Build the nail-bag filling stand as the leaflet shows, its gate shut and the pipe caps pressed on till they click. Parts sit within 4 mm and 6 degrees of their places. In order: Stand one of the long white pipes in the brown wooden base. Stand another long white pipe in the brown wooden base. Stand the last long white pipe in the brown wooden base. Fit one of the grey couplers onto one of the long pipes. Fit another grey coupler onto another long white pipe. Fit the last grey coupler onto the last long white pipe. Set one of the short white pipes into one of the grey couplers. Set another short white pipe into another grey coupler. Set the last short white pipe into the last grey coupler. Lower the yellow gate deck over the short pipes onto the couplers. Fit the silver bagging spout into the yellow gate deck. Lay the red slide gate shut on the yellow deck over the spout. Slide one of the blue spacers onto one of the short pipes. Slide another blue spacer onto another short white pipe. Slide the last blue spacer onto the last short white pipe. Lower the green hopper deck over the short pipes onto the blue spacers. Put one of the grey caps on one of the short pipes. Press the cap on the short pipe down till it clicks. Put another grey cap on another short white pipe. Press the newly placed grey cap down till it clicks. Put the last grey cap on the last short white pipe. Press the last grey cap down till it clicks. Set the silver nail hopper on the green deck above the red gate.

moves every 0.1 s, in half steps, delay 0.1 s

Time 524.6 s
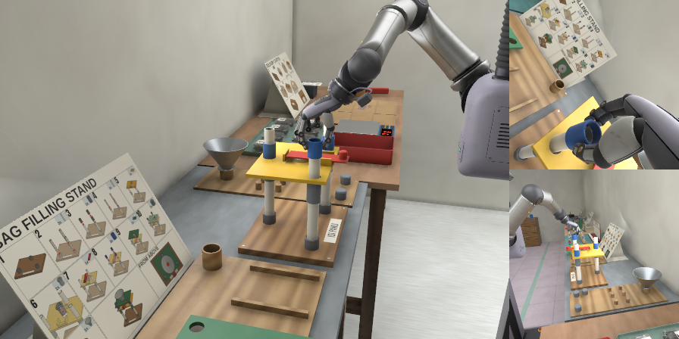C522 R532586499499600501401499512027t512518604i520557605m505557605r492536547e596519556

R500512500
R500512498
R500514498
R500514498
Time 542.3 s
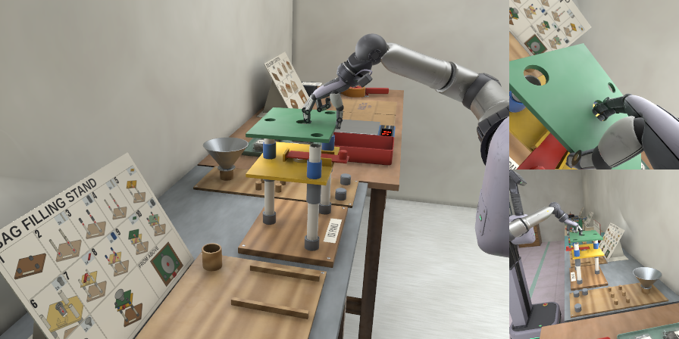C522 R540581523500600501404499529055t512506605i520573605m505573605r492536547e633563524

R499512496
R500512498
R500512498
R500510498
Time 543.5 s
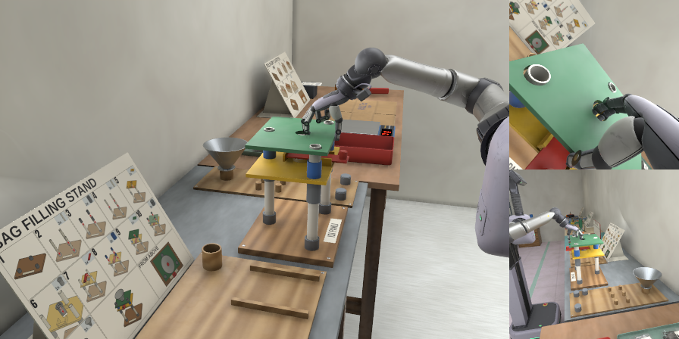C522 R540588522499600501404498529055t512505605i520573605m505573605r492536547e634566524

R498510498
R500510498
R500512498
R500512498
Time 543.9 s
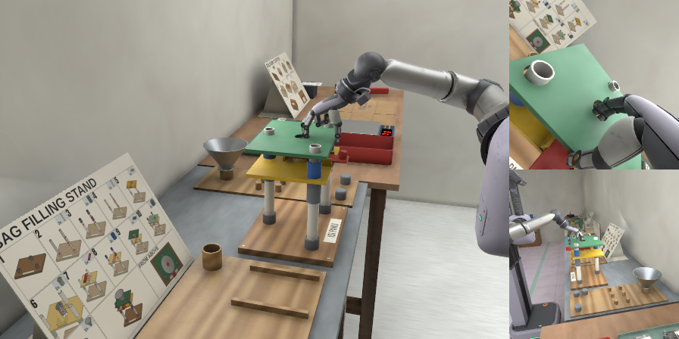C522 R540591522499600501404498529055t512505605i520573605m505573605r492536547e635567524

R500512498t504536492i498480498m500482496
R500510498
R500508498
hold
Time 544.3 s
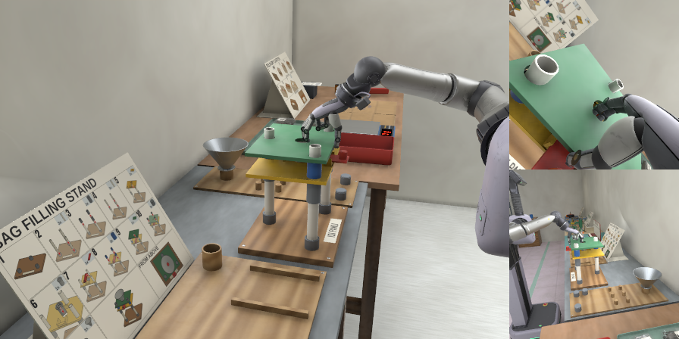C522 R540593522499600501404499529055t513506605i519573605m505573605r492536547e635567523

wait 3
Rt501524497i499487499m500488498
Rt500506500i500497500m500497500
R500496498t500499500i500501500m500501500
R500492498t500498500i500503500m500502500
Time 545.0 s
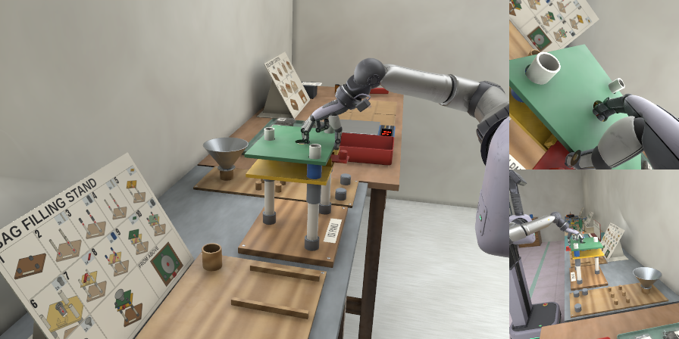C522 R540594522499600501404498529057t514504605i519574605m505574605r492536547e635568523

R501476496t500497500i500504500m500503500
R499456496t500495500i500505500m500505500r500500501
R498430488t500495500i500504500m500506500r500499504
R496412475498500498500t499497500m500504500r500498505
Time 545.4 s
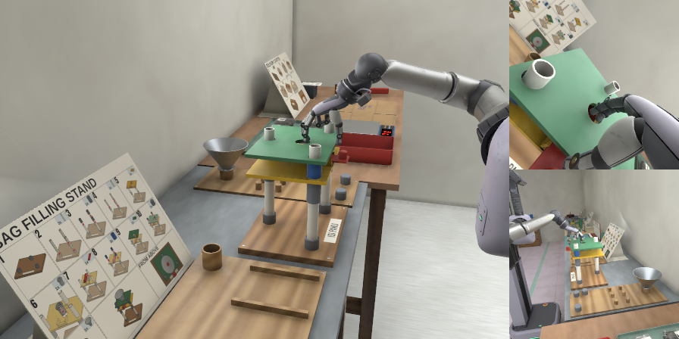C522 R540589522498600501404498529066t514499605i519579605m505578605r492536547e635567523

R494412446r500498506
R491428418r500499505
R490456395
R489476389500500498500
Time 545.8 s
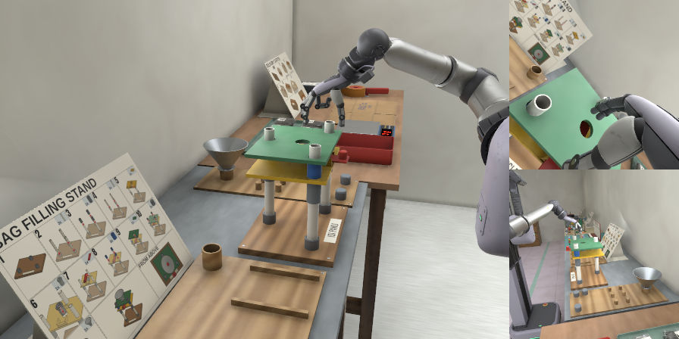C522 R539576513499600501404499529070t513497605i519580605m505581605r492533554e630560524

R491492403r500500501
R491498426
R495500457
hold
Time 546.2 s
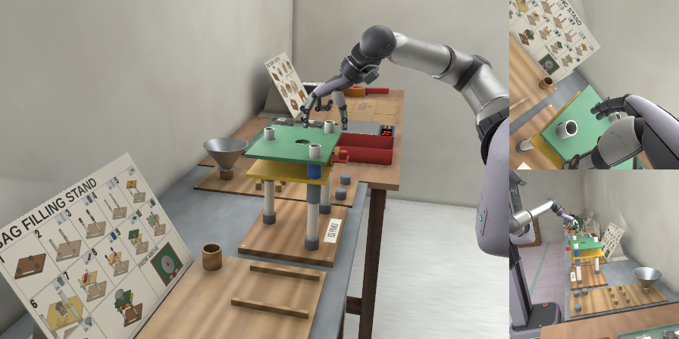C522 R537574498500600501404500529070t513497605i519580605m505581605r492534555e625552524

hold
hold
B500499500
B500494500
B501484500
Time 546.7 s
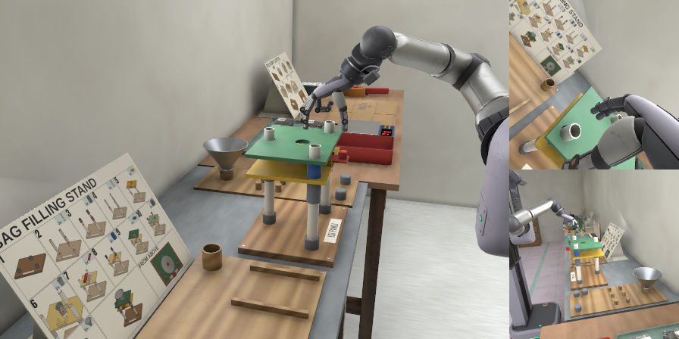C522 R537574497500600501404500529070t513497605i519580605m505581605r492534555e624551523

B501472501
B502461501
B502451501
B503443501
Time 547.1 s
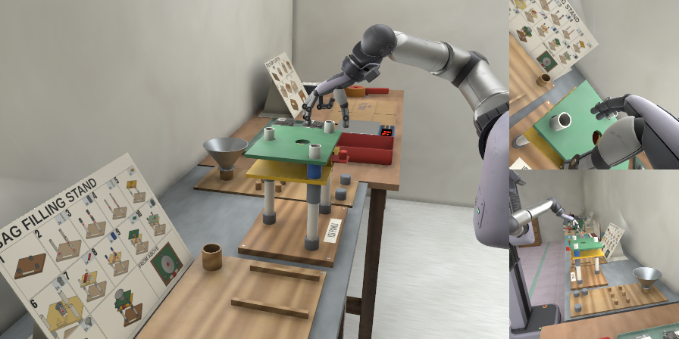C522 R540574506500600501404500529070t513497605i519580605m505581605r492534555e627551533

B503437502
B503433502
B503431502
B503431502
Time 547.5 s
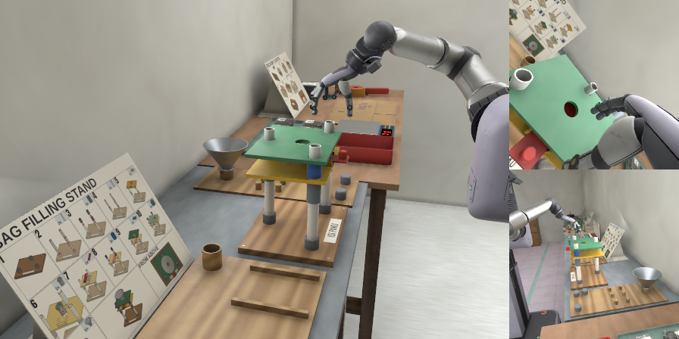C522 R547574530500600501404500529070t513497605i519580605m505581605r492534555e633551557

B504433502
B503438501
B503444501
R499498494500500500500 B502453501
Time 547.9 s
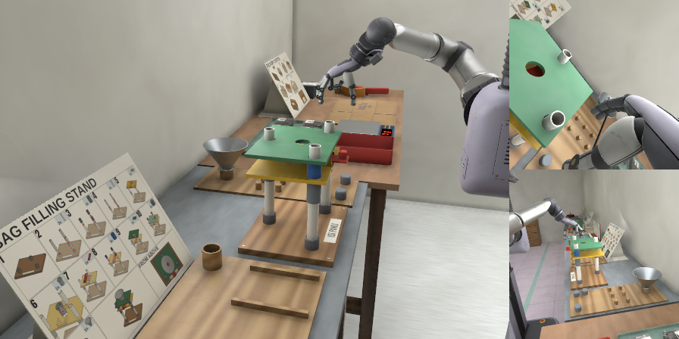C522 R554574557500600501404500528070t513497605i519580605m505581605r492534555e640551584

B502462501
B501473501
B501485501
hold
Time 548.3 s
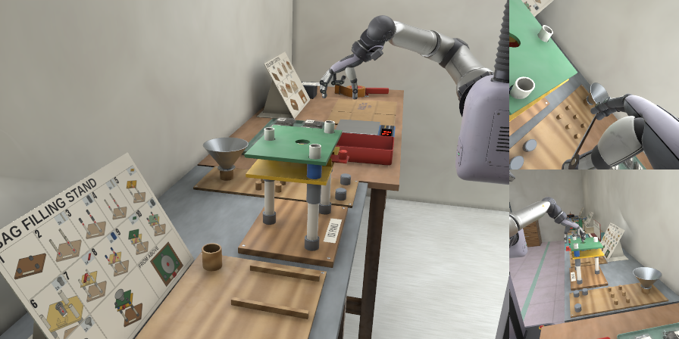C522 R558574573500600500404500528070t513497605i519580605m505581605r492534555e644551600

hold
hold
hold
hold
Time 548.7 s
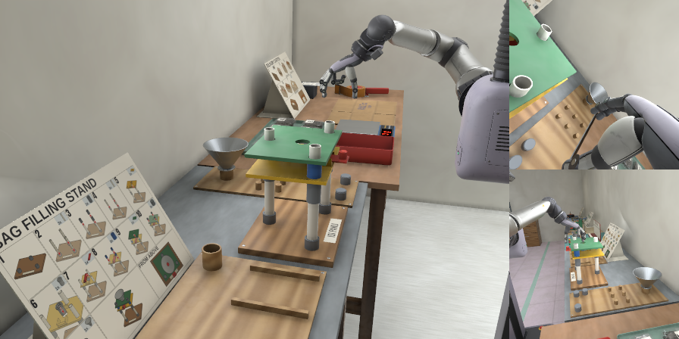C522 R558574573500600501404500528070t513497605i519580605m505581605r492534555e644551601

hold
hold
hold
R506512511t500507500i500495500m500493500
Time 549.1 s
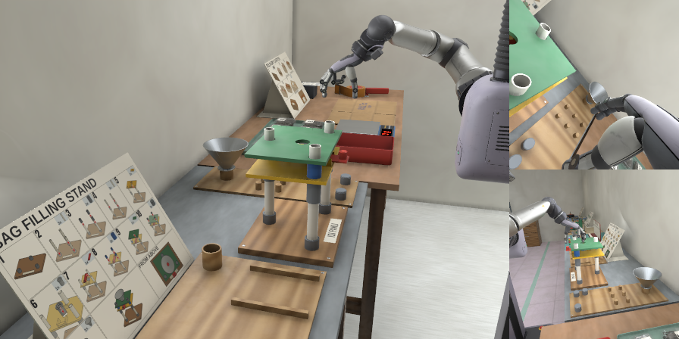C522 R558574574500600500404500528070t513497605i519580605m505581605r492534555e645551601

R514528528t500511500m500490500
R526554551m500495500
R534572568t500503500i500495500m500495500
R541588577t500502500
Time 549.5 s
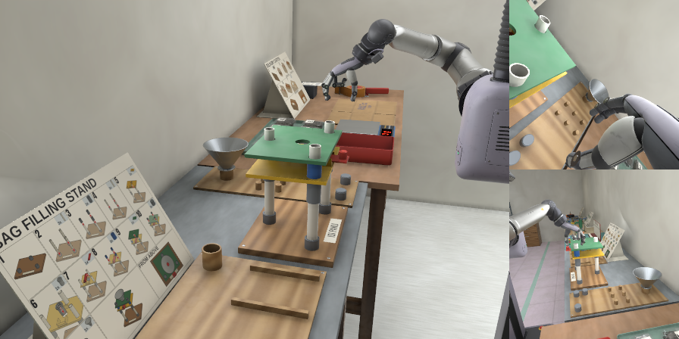C522 R560578578500600500404500528055t513506605i519576605m505573605r492534555e648556602

R540598579500502500500i500499500m500498500
R537606573t500514499i500495500m500494499r500500499
R534614566t500505500i500497500m500497499r500501500
R528620555t500498500i500499500m500501500r500500501
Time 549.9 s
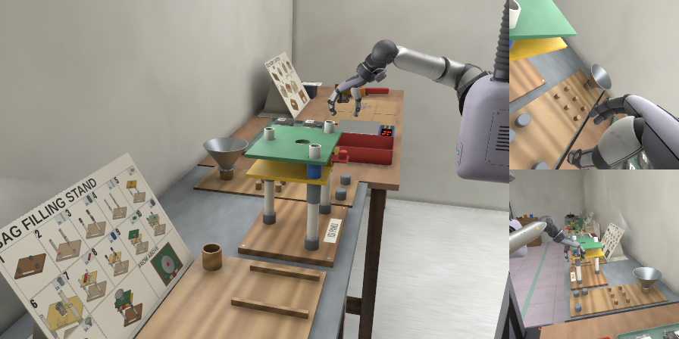C522 R567594591500600500404500528048t513510605i519572605m505570605r492534555e659572601

R523626544t500493500r500500501
R517630533
R512632524500502498500
R508632515
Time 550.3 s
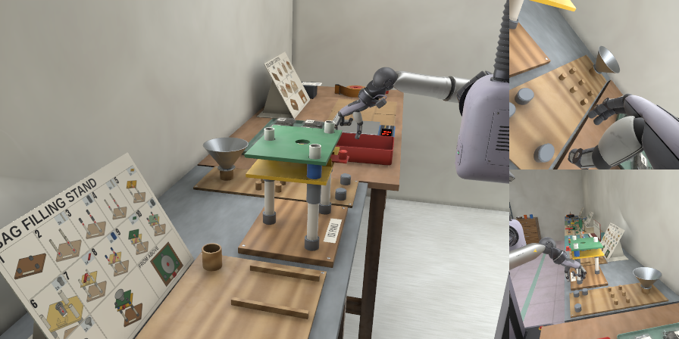C522 R571615600500600500404500529049t513509605i519571605m505570605r492534556e668581596

R505626509
R504604503
R502576500
R500544498
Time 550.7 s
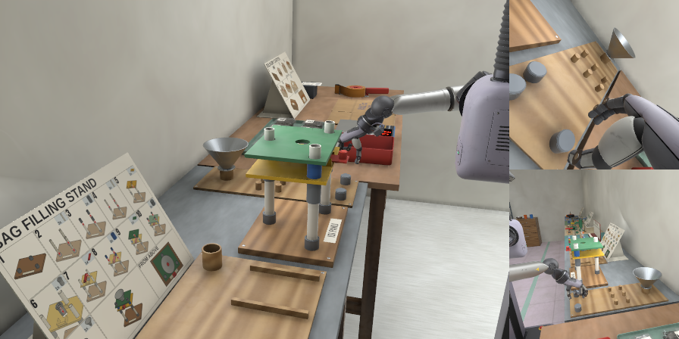C522 R572637602501600500404501529050t513508605i519571605m505571605r492534556e668581596

hold
hold
hold
hold
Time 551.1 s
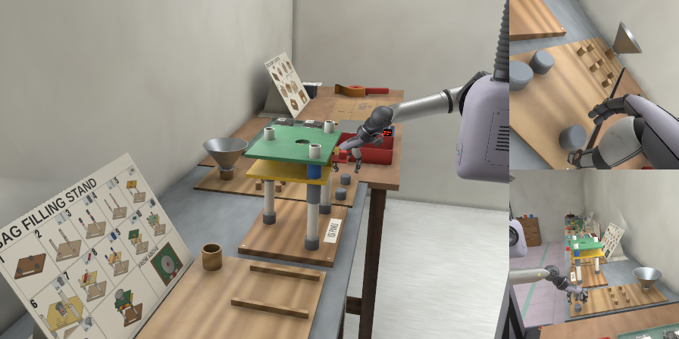C522 R572642602500600500404500529050t513508605i519571605m505571605r492534556e667580597

R498514500t500505500i500495500m500495500
R496528499
R498540502t500505500m500495500
R498540500t500504500i500495500m500495500
R498528500t500504500i500495500m500495500
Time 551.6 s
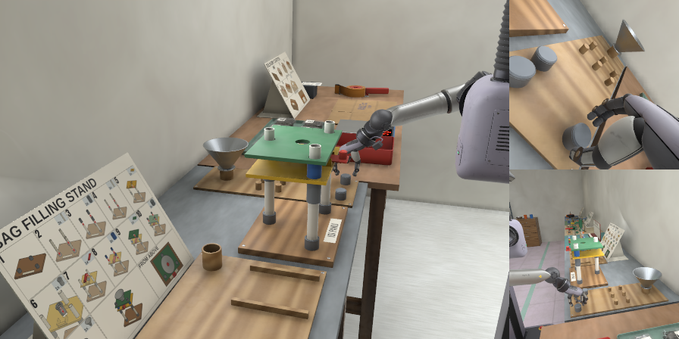C522 R572646602501600500404501529041t513513605i519566605m505566605r492534556e666579598

R498514498500500502500t500504500i500495500m500495500
Rt500504500i500495500m500495500
R500500498t500504500i500495500m500495500
Rt499500500i500495500m500495500
